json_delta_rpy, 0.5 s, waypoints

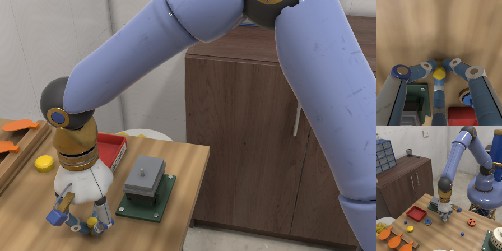R 519 -56 20, 0 1 -100, 92 -39 0, 7, tips 0 -12 146, 10 6 146, -10 6 146. Camera 188 353 600, 28 -75 -60, -94 -34 -1

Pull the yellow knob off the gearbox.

{"arm": {"position": {"x": 0.0, "y": -0.1, "z": 0.1}, "rotation": {"roll": 0.3, "pitch": -0.7, "yaw": 0.1}, "grip": 0.08, "thumb": {"thumb_x": 0.0, "thumb_y": -2.7, "thumb_z": 0.5}, "index": {"index_x": 1.6, "index_y": 1.3, "index_z": 0.3}, "middle": {"middle_x": -1.6, "middle_y": 1.5, "middle_z": 0.3}}}
